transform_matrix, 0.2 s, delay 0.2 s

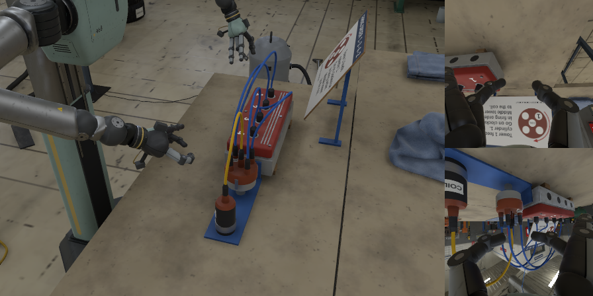R 490 -253 990, 65 56 -52, -64 76 2, 39, tips 0 -30 129, 23 97 134, 0 27 131, -23 95 136. L 490 420 1003, 47 -10 -88, 21 98 0, 45, tips 0 32 145, 23 -103 129, 0 -31 146, -23 -100 131. Base. Camera 865 -1123 1682, -25 77 -59, 95 30 -1
right matrix: -0.407 -0.644 0.648 0.490 -0.325 0.765 0.556 -0.253 -0.854 0.015 -0.521 0.990; gripper: 0.039; thumb: 0.000 -0.030 0.129; index: 0.023 0.097 0.134; middle: 0.000 0.027 0.131; ring: -0.023 0.095 0.136
left matrix: -0.859 0.214 0.465 0.490 0.188 0.977 -0.102 0.420 -0.477 0.000 -0.879 1.003; gripper: 0.045; thumb: 0.000 0.032 0.145; index: 0.023 -0.103 0.129; middle: 0.000 -0.031 0.146; ring: -0.023 -0.100 0.131
base: 0.000 0.000 0.000

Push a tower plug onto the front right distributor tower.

right matrix: -0.407 -0.646 0.646 0.430 -0.326 0.763 0.558 -0.269 -0.854 0.017 -0.521 1.003; gripper: 0.050; thumb: 0.000 -0.035 0.131; index: 0.023 0.101 0.131; middle: 0.000 0.033 0.132; ring: -0.023 0.102 0.129
left matrix: -0.859 0.213 0.465 0.490 0.187 0.977 -0.102 0.420 -0.476 -0.001 -0.879 1.003; gripper: 0.046; middle: 0.000 -0.030 0.147; ring: -0.023 -0.103 0.128
